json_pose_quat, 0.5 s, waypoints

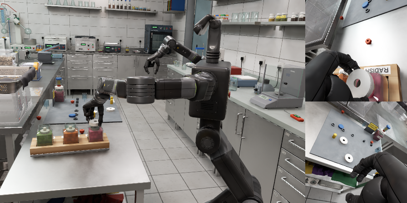R 398 -337 303, 0 0 -100, 97 25 0, 30, tips 15 25 125, 24 69 126, 6 69 125, -10 40 66, -21 39 60. L 498 245 133, 0 1 -100, -91 42 1, 50, tips 16 -14 124, 24 -80 125, 6 -79 125, -10 -41 57, -22 -40 52. Base. Camera -100 1357 585, 27 -93 -26, -96 -29 5
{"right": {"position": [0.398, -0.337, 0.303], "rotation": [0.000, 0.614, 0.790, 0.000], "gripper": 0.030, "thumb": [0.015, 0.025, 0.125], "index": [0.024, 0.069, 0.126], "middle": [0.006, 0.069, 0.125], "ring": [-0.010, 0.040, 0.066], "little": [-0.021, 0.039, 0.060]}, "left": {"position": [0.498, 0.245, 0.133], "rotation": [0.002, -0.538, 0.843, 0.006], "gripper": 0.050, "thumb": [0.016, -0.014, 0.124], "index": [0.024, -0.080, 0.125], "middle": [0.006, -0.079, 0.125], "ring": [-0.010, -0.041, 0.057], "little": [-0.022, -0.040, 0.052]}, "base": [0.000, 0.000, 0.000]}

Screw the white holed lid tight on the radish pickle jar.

{"right": {"position": [0.398, -0.338, 0.303], "thumb": [0.015, 0.024, 0.125], "middle": [0.006, 0.070, 0.125], "ring": [-0.010, 0.041, 0.065]}, "left": {"position": [0.498, 0.245, 0.132], "rotation": [0.001, -0.179, 0.984, 0.004], "gripper": 0.035, "thumb": [0.019, -0.060, 0.108], "index": [0.022, -0.055, 0.119], "middle": [0.006, -0.055, 0.117], "ring": [-0.010, -0.042, 0.056], "little": [-0.021, -0.041, 0.051]}}
